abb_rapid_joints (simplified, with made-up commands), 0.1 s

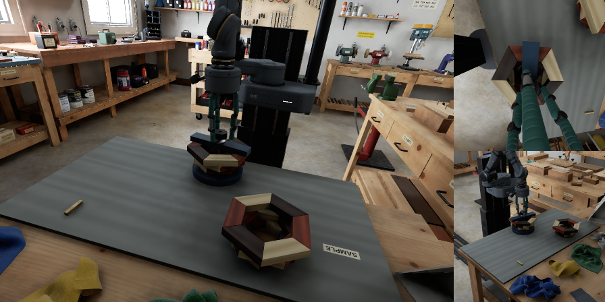R joints 73 -88 24 119 -8 43 -129, 409 -61 155, -1 4 -100, 77 63 2, 55. Torso joints 851. Base. Camera 1058 161 459, -85 -26 -47, -33 94 8
MoveAbsJ [73.5,-88.0,24.1,119.3,-7.6,42.5,-128.5], v10, fine, tool0;
g_MoveTo 54.9;
Set_torso [851.4];
Set_base [0.0,0.0,0.0];

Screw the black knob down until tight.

MoveAbsJ [74.0,-88.1,23.9,119.6,-6.9,41.9,-130.2], v20, fine, tool0;
